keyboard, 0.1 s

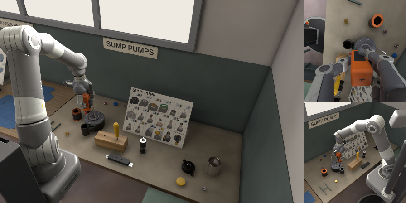R -373 791 1037, 1 100 4, 15 -4 99, 35, tips 0 -21 174, 30 15 177, 0 37 178, -30 15 177. Base. Camera 1029, 3 59 81, 100 -4 0

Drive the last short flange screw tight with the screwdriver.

> x15
